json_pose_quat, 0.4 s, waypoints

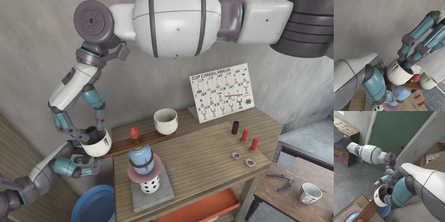R 748 162 395, 0 0 -100, -4 100 0, 22, tips 21 36 153, 34 78 155, 9 78 154. L 749 165 290, -25 -90 -37, -96 27 -1, 19, tips 25 -30 133, 26 -85 135, 9 -55 78. Camera 374 142 652, 69 -41 -59, -57 -81 -10
{"right": {"position": [0.748, 0.162, 0.395], "rotation": [0.002, -0.020, 1.000, -0.001], "gripper": 0.022, "thumb": [0.021, 0.036, 0.153], "index": [0.034, 0.078, 0.155], "middle": [0.009, 0.078, 0.154]}, "left": {"position": [0.749, 0.165, 0.290], "rotation": [0.446, 0.499, -0.660, 0.341], "gripper": 0.019, "thumb": [0.025, -0.030, 0.133], "index": [0.026, -0.085, 0.135], "middle": [0.009, -0.055, 0.078]}}

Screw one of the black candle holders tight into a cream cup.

{"right": {"position": [0.748, 0.161, 0.394], "rotation": [0.000, 0.278, 0.961, 0.009], "gripper": 0.007, "thumb": [0.022, 0.043, 0.152], "index": [0.033, 0.073, 0.154], "middle": [0.009, 0.076, 0.154]}, "left": {"position": [0.749, 0.165, 0.291], "rotation": [0.445, 0.499, -0.660, 0.342], "gripper": 0.005, "thumb": [0.026, -0.040, 0.131], "index": [0.028, -0.073, 0.131]}}
